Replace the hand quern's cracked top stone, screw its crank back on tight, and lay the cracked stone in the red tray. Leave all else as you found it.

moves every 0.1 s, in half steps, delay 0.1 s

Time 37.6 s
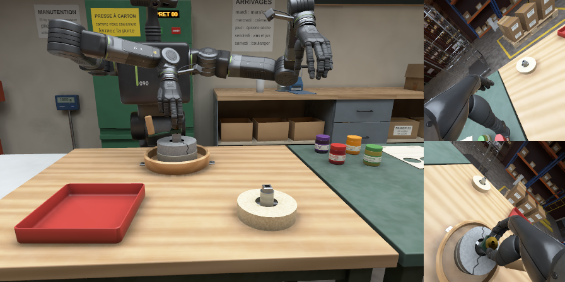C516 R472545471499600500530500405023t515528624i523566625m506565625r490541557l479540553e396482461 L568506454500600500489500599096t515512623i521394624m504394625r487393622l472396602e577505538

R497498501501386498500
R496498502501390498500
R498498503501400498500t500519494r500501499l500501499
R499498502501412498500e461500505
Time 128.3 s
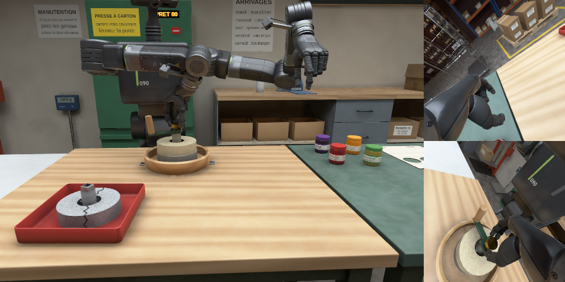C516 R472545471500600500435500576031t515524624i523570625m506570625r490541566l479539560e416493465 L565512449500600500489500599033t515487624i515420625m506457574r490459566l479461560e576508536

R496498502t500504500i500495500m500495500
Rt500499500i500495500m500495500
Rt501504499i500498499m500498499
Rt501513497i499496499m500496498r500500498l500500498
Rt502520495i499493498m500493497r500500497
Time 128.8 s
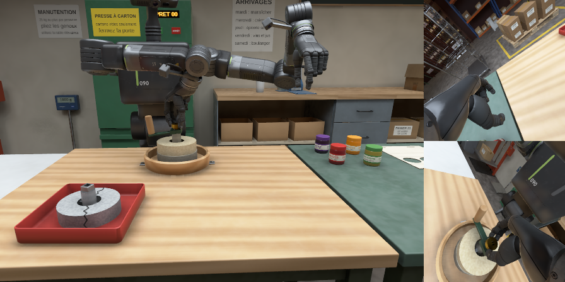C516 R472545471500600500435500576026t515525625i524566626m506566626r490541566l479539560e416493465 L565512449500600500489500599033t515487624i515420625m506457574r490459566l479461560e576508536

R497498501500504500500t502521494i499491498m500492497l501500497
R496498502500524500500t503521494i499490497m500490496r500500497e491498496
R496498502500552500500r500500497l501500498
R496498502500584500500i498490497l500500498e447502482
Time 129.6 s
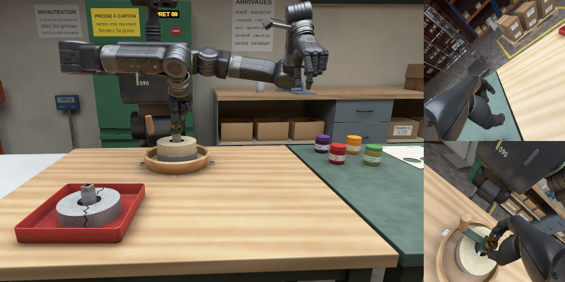C516 R472545471500600500502500600023t514527624i524565625m506565625r491540559l479539554e400495460 L565513449500600500489500599033t515487624i515420625m506457574r490459566l479461560e576508536

R499498502500620500500e396472498
R497498501499618497500t505521494r500501499l500501498
R499498502499614497500e426426514
R498498503499598497500e460402521
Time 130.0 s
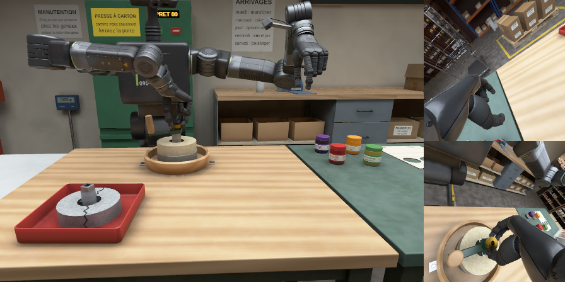C516 R472546471499600500574501567023t514528624i524566625m506565625r490541557l478541552e380490460 L565512449500600500489500599033t515487624i515420625m506457574r490459566l479461560e576508536

R498498503499578497500r500501499
R499498502501566498500
R499498502501562498500
R498498503500558500500m499492497r500501499
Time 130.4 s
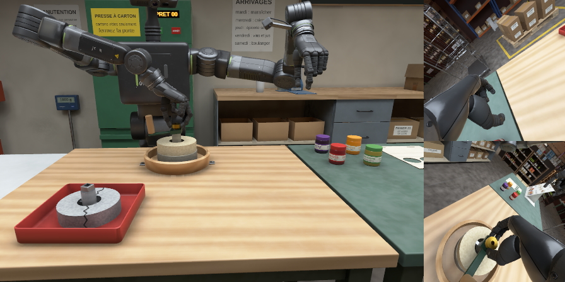C516 R472546471499600500599501514023t515527624i524565625m506565625r490542556l478541551e375471464 L565512449500600500489500599033t515487624i515420625m506457574r490459566l479461560e576508536

R498498503500554500500e538424533
R498498503500550500500e517476511
R498498503500550500500e494524487
R498500503500560500500e494554472
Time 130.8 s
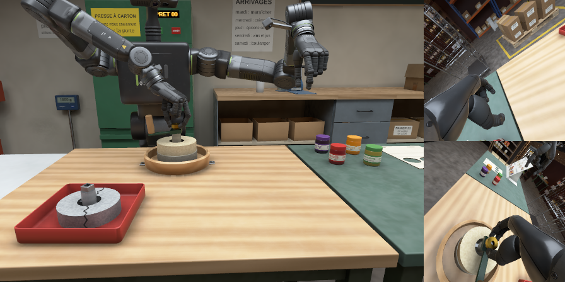C516 R472546471499600500597501477023t515527624i523566625m505565625r490543556l478541551e380457470 L566513450500600500489500599033t515487624i515420625m506457574r490459566l479461560e576508536

R499498502500582500500e519558472
R499498502498600499500
R499498502498612499500e589504499
R500498500498618499500
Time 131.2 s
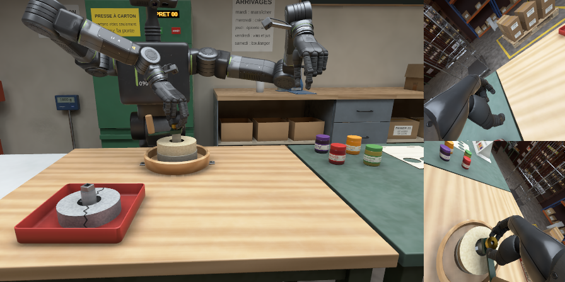C516 R471546471500600501573501432023t515528624i524566625m505565625r490543556l478541551e384466465 L565512449500600500489500599033t515487624i515420625m506457574r490459566l479461560e576508536

R500498500500620500500e609524505
R500498500500622500500e601578492
R498498499501624503500e592604491
R498498499501618503500
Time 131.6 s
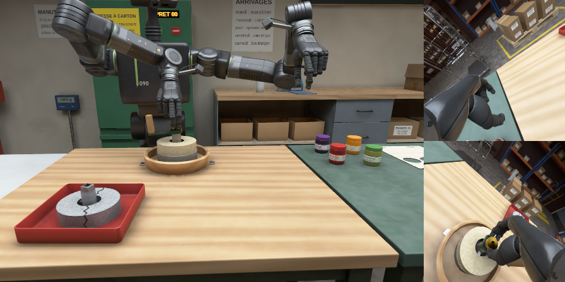C516 R472546471501600500501500400023t514528624i523566625m505565625r490543556l478541551e403471465 L565512450500600500489500599033t515487624i515420625m506457574r490459566l479461560e576508536

R497498501501600503500
R497498501499576502500
R497498501502542501500
R497498501502516501500
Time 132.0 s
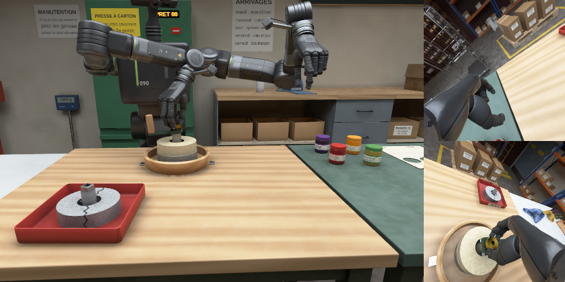C516 R472546471500600499437500422023t514528624i523566625m505565625r490543556l478541551e415483466 L566512450500600500489500599033t515487624i515420625m506457574r490459566l479461560e576508536

hold
hold
Rt505520494
Rt502510498i499495499m500496499
R497498501502496501500t500499500i500501500m500500501
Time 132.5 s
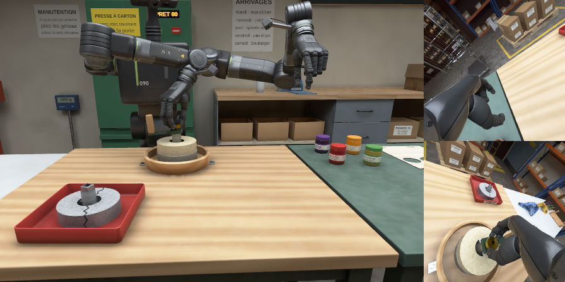C516 R472546471500600499432500426023t514528624i523566625m505565625r490543556l478541551e416484466 L565512449500600500489500599033t515487624i515420625m506457574r490459566l479461560e576508536

R497498501502474501500m500501500
R497498501502448501500t500499500i500501500m500502500
R496498502500418500500t500498500i500502500m500502499
R496498502501396498500t500497500i500503500m500503500e428498479
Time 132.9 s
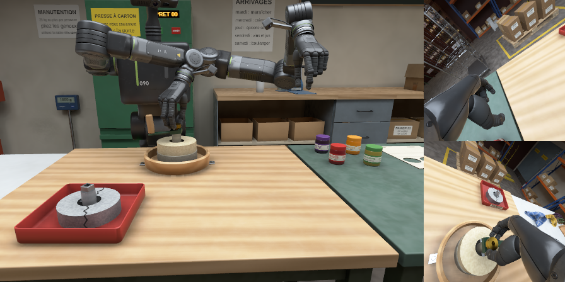C516 R472546471500600500452500412027t514525625i523568625m505568626r490543556l478541551e414482465 L566513449500600500489500599033t515487624i515420625m506457574r490459566l479461560e576508536

R496498502501386498500t501493500i500507500m500507500r500498503l501498502
R496498502500382500500t501495500i500505500m501505500r500498506l500498505
R496498502500382500500r500499505l500499504
R497498501500382500500r500500503l500500503
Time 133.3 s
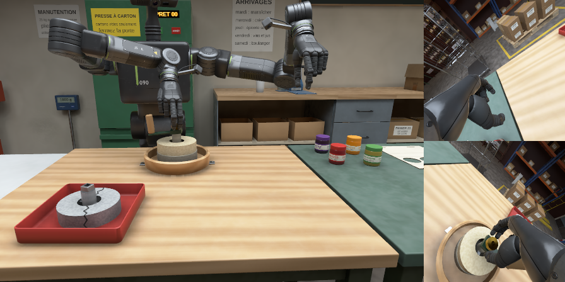C516 R472546471500600500528500404039t514519625i523574625m506574625r490541560l478539554e397481461 L565512449500600500489500599033t515487624i515420625m506457574r490459566l479461560e576508536

R497498501501386498500r500500502e393508499
R497498501501392498500r500500502l500500502
R497498501501402498500r500500502
R498496499501414498500r500500502l500500502
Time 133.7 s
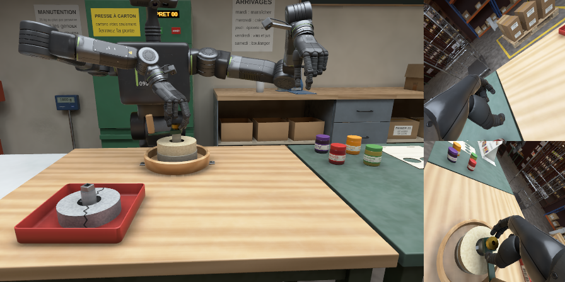C516 R472546471499600500587501451040t514519625i523574625m506574625r490541563l478539557e377483461 L565513449500600500489500599033t515487624i515420625m506457574r490459566l479461560e576509536

R498498499501422498500r500500502
R498498499501424498500r500500502l501500502
R500496500501424498500e499546494
R500496500501422498500e508580491
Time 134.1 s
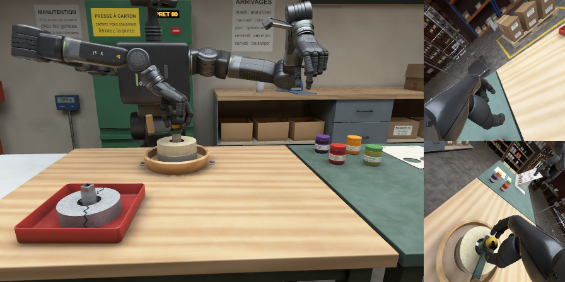C516 R472546471499600499600501504040t514519625i523574625m506574625r490541565l479539559e371485461 L565512449500600500489500599033t515487624i515420625m506457574r490459566l479461560e576509536

R497498501501416498500
R496502502500404500500
R499498502500394500500
R501498503500386500500
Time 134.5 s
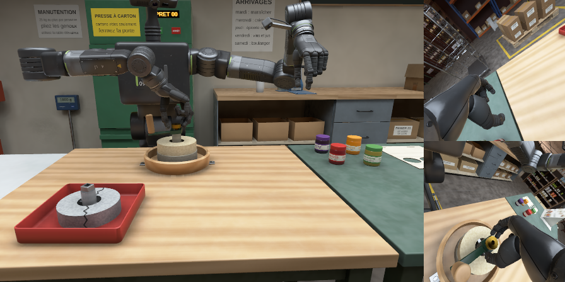C516 R471546471500600500579500561040t514519625i523574625m506574625r490541566l479539559e375499460 L565512449500600500489500599033t515487624i515420625m506457574r490459566l479461560e576509536

R499498502500382500500e609510502
R498498503500378500500
R498498503499378502500e617470515
R498500503497380501500e609456519
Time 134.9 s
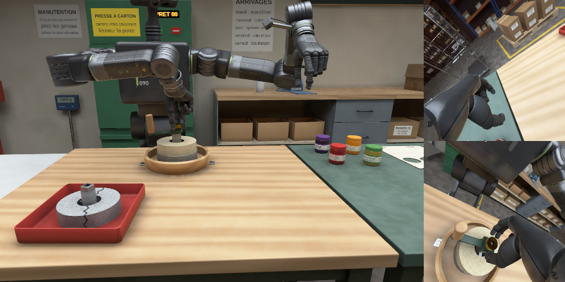C516 R472546471501600501510499599040t514519625i523574625m506574625r490541566l479539559e395502460 L566512449500600500489500599033t515487624i515420625m506457574r490459566l479461560e576508536

R497498501497390501500e594446524
R496498499497406501500
R496496499497434501500
R496498499499464502500
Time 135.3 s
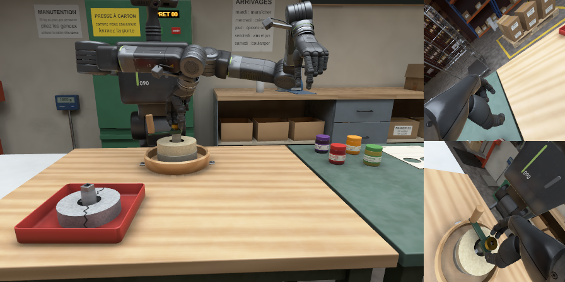C516 R472546471501600501443500582040t514519625i523574625m506574625r490541566l479539559e413494464 L566512449500600500489500599033t515487624i515420625m506457574r490459566l479461560e576508536

hold
hold
hold
Rt501503500i500498500m500498500
Rt501506500i500495500m500495500
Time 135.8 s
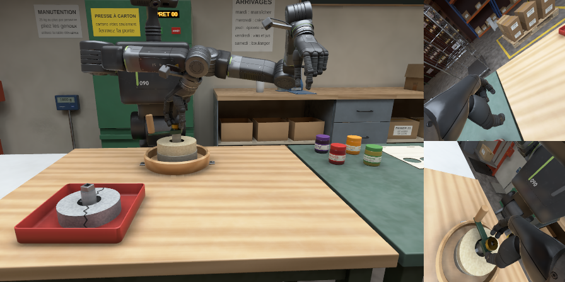C516 R472546471500600501435499576040t514519625i523574625m506574625r490541566l479539559e416494465 L565513449500600500489500599033t515487624i515420625m506457574r490459566l479461560e576508536

Ri500495500m500495500
Rt500505500i500495500m500495500
Rt500505500i500495500m500495500
Rt500500499i500495500m500495500
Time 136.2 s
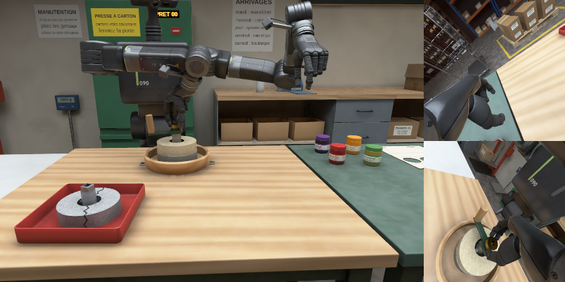C516 R472546471500600501435499576028t515525625i523568626m506567625r490541566l479539559e416494465 L565513449500600500489500599033t515487624i515420625m506457574r490459566l479461560e576508536

Ri500494500m500499500
Rt500507499i500498499m500498499
Rt501516497i499496498m500495498r500500498l500500498
R499500502498504499500t501518496i499495498m500493497r500500497
R499498502498524499500t501516496i499494498l501500497e491496496
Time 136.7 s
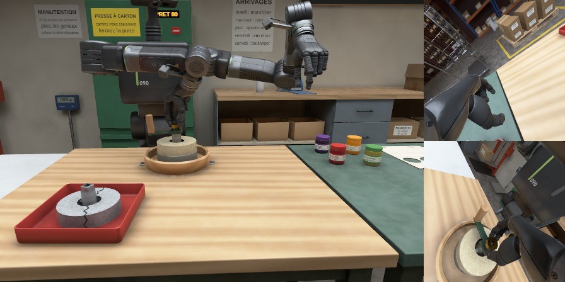C516 R472546471500600501436500576024t515526624i524566625m506566625r490541565l479539558e416494465 L566513449500600500489500599033t515487624i515420625m506457574r490459566l479461560e576508536

R498498503500552500500i499493498r500500497
R498498503500584500500t501517496i499492498m499492497r500500497l501500498e447504482
R498498503500606500500t502515496i499493498l500500498
R499498502500616500500r500500497l500500498e402504478
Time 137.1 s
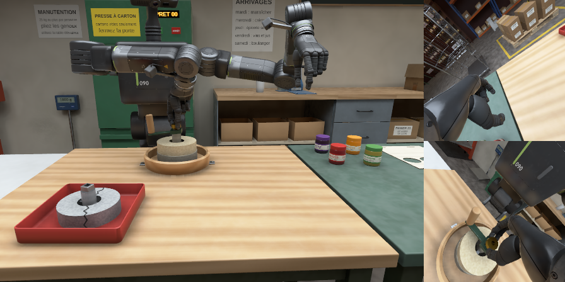C516 R472546471500600500473500596023t515527624i524565625m506566625r491541561l479539555e410494463 L565513449500600500489500599033t515487624i515420625m506457574r490459566l479461560e576508536

R499498502501618498500l500500498
R499498502501620498500r499501497l500501498e387488490
R499498502501620498500t502516495l500501498
R499498502500618500500t502514496e407456506
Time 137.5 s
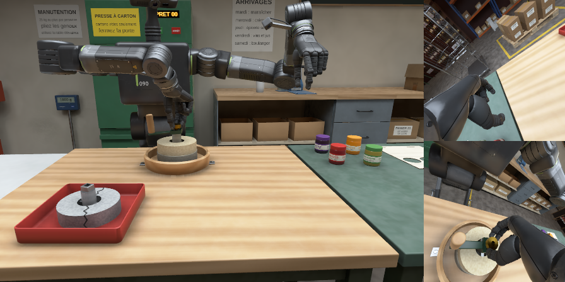C516 R472546471499600500552501586023t515527624i524565625m506566625r490541558l479540553e389494459 L565512449500600500489500599033t515487624i515420625m506457574r490459566l479461560e576509536

R499498502499612497500r500501498l500501499e431424514
R499498502499596497500t502515496l500501499
R500498500499580497500t502518495i498492498m500491497r500501499e484410521
R500498500501566498500t503520495i498491498r500501499e510404525
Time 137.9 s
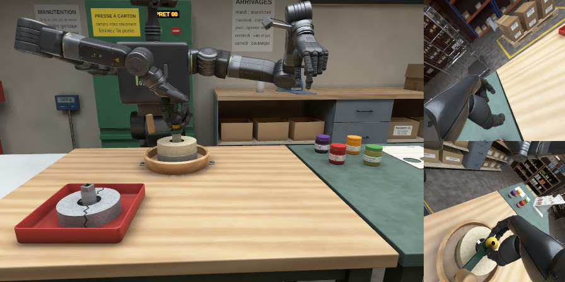C516 R472546471499600500595501530023t515527624i524565625m506566625r490542556l478541551e374481461 L565512450500600500489500599033t515487624i515420625m506457574r490459566l479461560e576508536

R500498500500564500500t502515497i499494499m500493498
R498498499500558500500e537406534
R497500501500556500500t502515496e521452519
R497500501501554498500e504504498
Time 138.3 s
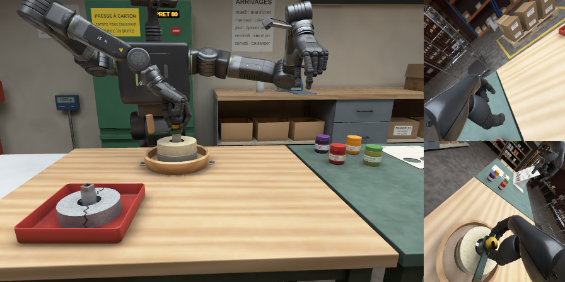C516 R472546471499600500599501489023t515527625i524565625m506566625r490543556l478542551e378461467 L566512450500600500489500599033t515487624i515420625m506457574r490459566l479461560e576508536

R497500501501554498500e497536483
R497500501500568500500t503516496i498493498m500491497e503558473
R498500499500590500500t503518495i498491497m500490496e534550477
R500500500500606500500t503520494i498490497m500489496
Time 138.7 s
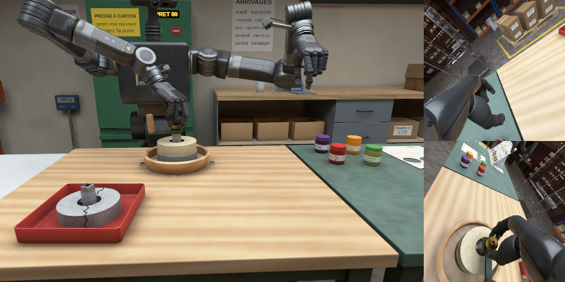C516 R472546471500600501586500449023t515528624i524565626m506566626r490543556l478542551e378466465 L565512449500600500489500599033t515487624i515420625m506457574r490459566l479461560e576508536

R498498499499614502500
R498498499499618502500
R498498499499622502500e609536502
R497498501499622502500e599582496 Le500500500
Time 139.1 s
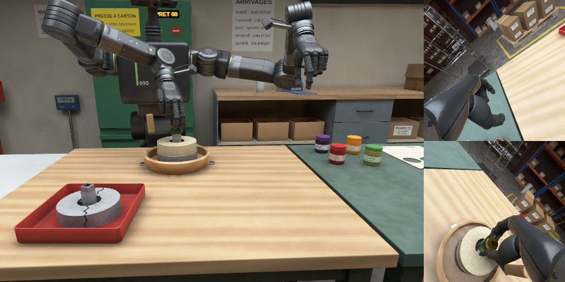C516 R472546471500600501525500403023t515527625i524564625m507565625r490543556l478542551e394469464 L566512450500600500489500599033t515487624i515420625m506457574r490459566l479461560e576508536

R497500501499620502500
R496500502501612503500
R496498502501594503500
R496498502502564501500
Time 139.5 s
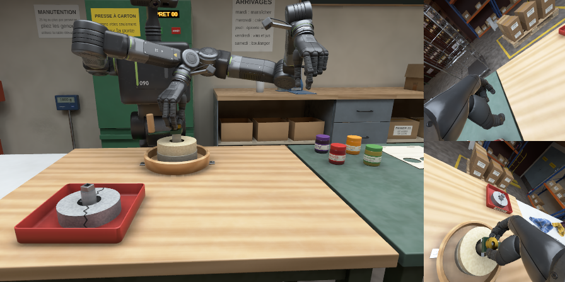C516 R472546471500600500449500414023t515527625i524564625m507565625r490543556l478542551e412482465 L565513449500600500489500599033t515487624i515420625m506457574r490459566l479461560e576508536

R496498502500534500500t503515496i499494498m499493497
hold
hold
Rt503516496
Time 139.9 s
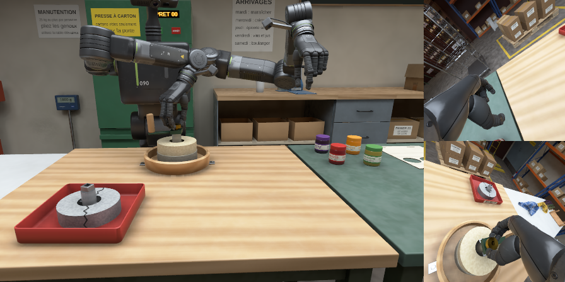C516 R472546471500600500432500427023t515527625i524565625m506565625r490543556l478542551e416485466 L565512449500600500489500599033t515487624i515420625m506457574r490459566l479461560e576508536

Rt502514496i499494498
Rt501505499i500498499m500497499
R496498502500496500500t500499500i500501500m500501500
R496498502500478500500t500499500i500501500m500501500
R497498501500454500500t500498500i500502500m500502500
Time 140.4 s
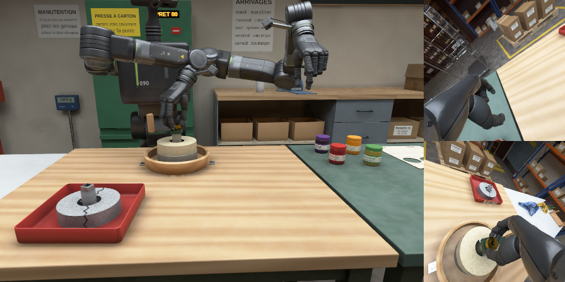C516 R472546471500600500433500426025t516526625i524566625m506566625r490543556l478542551e416485466 L565512449500600500489500599033t515487624i515420625m506457574r490459566l479461560e576508536

R497498501500424500500t499498500i500502500m500502500
R497498501500400500500t499496500i500505500m500505500r500500501l500500501
R496498502500388500500t499495500i500506500m500506500r500500503l500500503
R498498503500386500500i500505500r500497505l500499503e402506478
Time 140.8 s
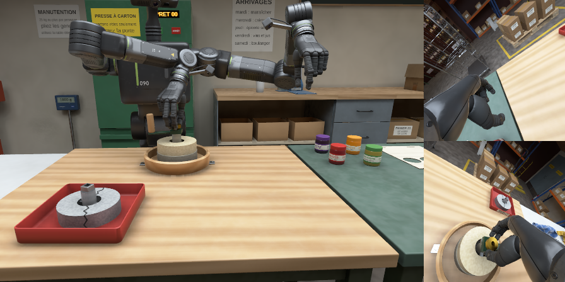C516 R472546471500600500474500403031t515523625i524569625m506569625r490543556l478542551e408482463 L565512449500600500489500599033t515487624i515420625m506457574r490459566l479461560e576508536

R499498502501384498500t500498500r500498506l501498505
R499498502501386498500r500499503l500499503
R497500501501386498500r500500502
R499498502499390497500r500500502l500500502e407506503
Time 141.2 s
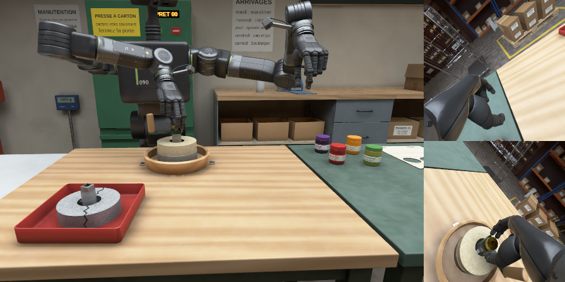C516 R472546471499600500551501414040t515519625i524574625m506574625r490540562l478540556e387483460 L565512449500600500489500599033t515487624i515420625m506457574r490459566l479461560e576508537

R497498501499398497500t500501500
R497496501501410498500r500500502
R498496499501420498500r500500502l501500501
R500496500501422498500r500500502
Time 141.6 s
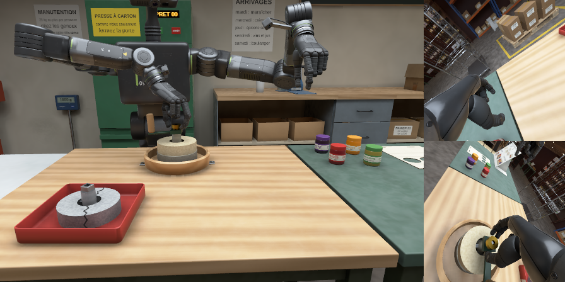C516 R471546471499600499595501468039t515519625i524574625m506574625r490540564l478540558e372484461 L565512449500600500489500599033t515487624i515420625m506457574r490459566l479461560e576508536

R500498500501424498500
R500496500501422498500l500499501e510558492
R498498499501416498500
R497500501500408500500
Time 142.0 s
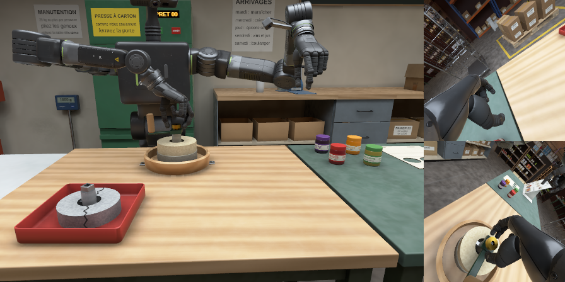C516 R472546471499600500598501521039t515520625i524574625m506574625r490540566l479539559e371490461 L565512449500600500489500599033t515487624i515420625m506457574r490459566l479461560e576508536

R499498502500400500500
R499498504500392500500e587532495
R498498503500386500500
R499498502500384500500e609502505
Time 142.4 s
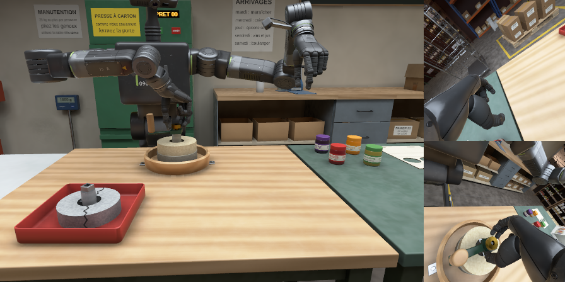C516 R472546471500600500564500577039t515520625i524574625m506574625r490540566l479539560e383500459 L565512449500600500489500599033t515487624i515420625m506457574r490459566l479461560e576509536

R499500502500384500500e612484512
R499498502497384501500e610466518
R497498501497394501500
R497498501499414502500e575480521
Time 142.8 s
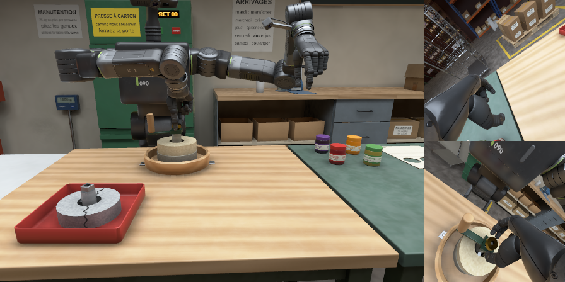C516 R472546471501600501489499599039t515520625i524574625m506574625r490540566l479539560e403499461 L566512449500600500489500599033t515487624i515420625m506457574r490459566l479461560e576508536

R496498499499442502500
R496498499
R497498501497492501500
hold
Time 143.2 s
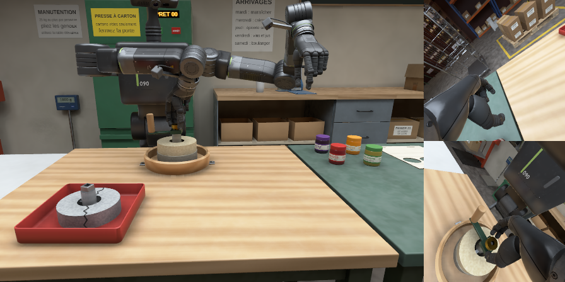C516 R472546471500600501448499586039t515520625i524574625m506574625r490540566l479539560e413496464 L566512449500600500489500599033t515487624i515420625m506457574r490459566l479461560e576509536

hold
Rt500504500i500498500m501497500
Rt500506500i500496500m501495500
Rt500506500i500496500m500495500
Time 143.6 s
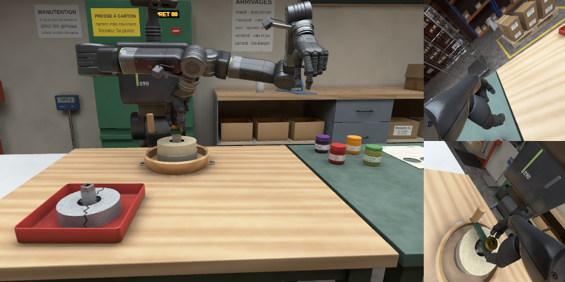C516 R472546471500600500448500585038t515521625i524573625m506573625r490540566l479539560e413496464 L565512449500600500489500599033t515487624i515420625m506457574r490459566l479461560e576509536

Rt500506500i500495500m500495500
Rt500505500i500496500m500495500
Rt500500499i500496500m500497500
Rt500507498i499498500m500497499
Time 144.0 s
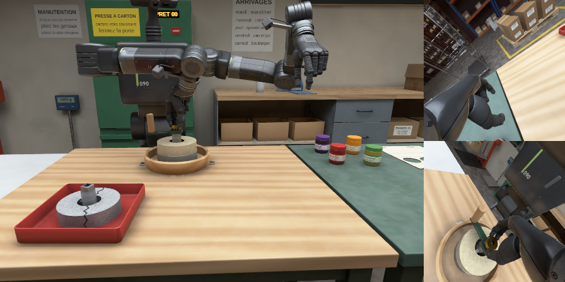C516 R472546471500600500448500585027t515526625i524567626m507567626r490540566l479539560e413496464 L565512449500600500489500599033t515487624i515420625m506457574r490459566l479461560e576509536

Rt501519494i499493498m499492496r500500498l500501498
Rt503530489i498488496m499487494r500500497l501500497
R496498502500502500500t503532488i498486495m499485494r500500497l501501497
R496498502500524500500t503530488r500500497l501501497
R496498502500550500500i498486496r500500497
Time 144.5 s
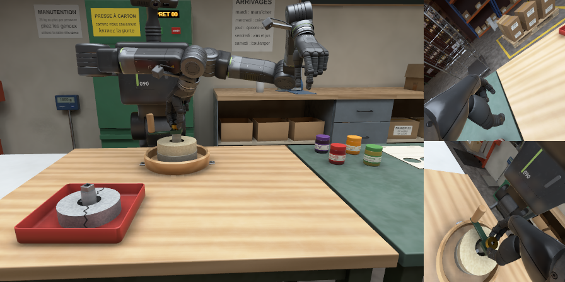C516 R472546471500600500449500586022t515529624i524566625m505566625r490540563l479540556e413496464 L566513449500600500489500599033t515487624i515420625m506457574r490459566l479461560e576509536

R498498503500580500500r500500497l500500498e443506484
R498498503500602500500r500500497l500500498
R498498503500612500500e401502483
R498498503499616497500r500501497l500501498
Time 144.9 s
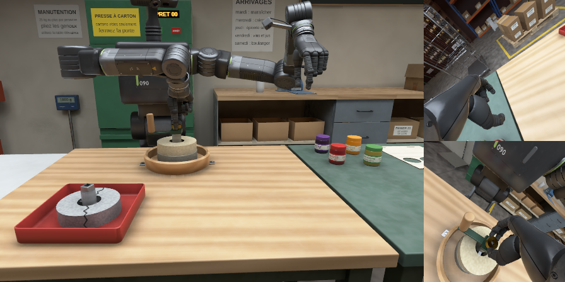C516 R472546470499600500505500600022t514529624i524567625m505566625r490540559l479540554e402497461 L565512449500600500489500599033t515487624i515420625m506457574r490459566l479461560e576508536

R498498503499618497500e392486493
R498498503501614498500
R498498503501608498500t505529488i497485495r499501499l500501499
R501498503501602498500e440432511
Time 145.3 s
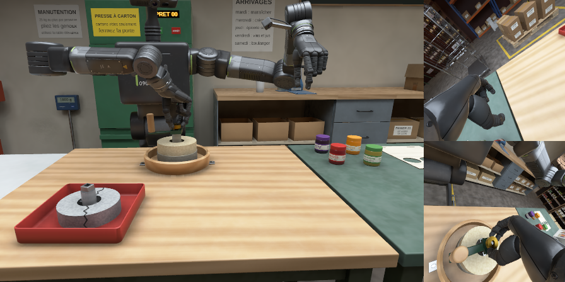C516 R472546470499600500575501566022t514529624i524567625m505565625r490541557l479541552e381495459 L565512449500600500489500599033t515487624i515420625m506457574r490459566l479461560e576508536

R501498503498588499500
R499498502498578499500t506530489r500502499e486408517
R499498502501570498500
R499498502501568498500
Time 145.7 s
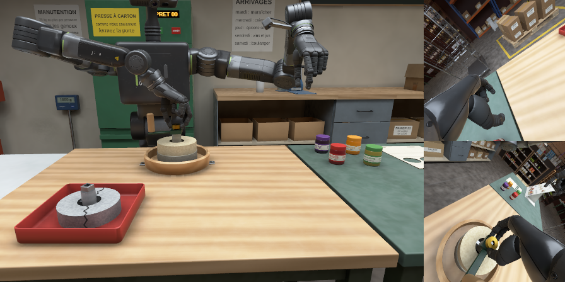C516 R472546471499600499599501513022t514529624i524567625m505565625r490543556l478542551e373480462 L565512449500600500489500599033t515487624i515420625m506457574r490459566l479461560e576508536

R498498503500566500500e512466508
R498498503500568500500e511516495
R499498502501568498500e509558482
R500498500501568498500e521564483
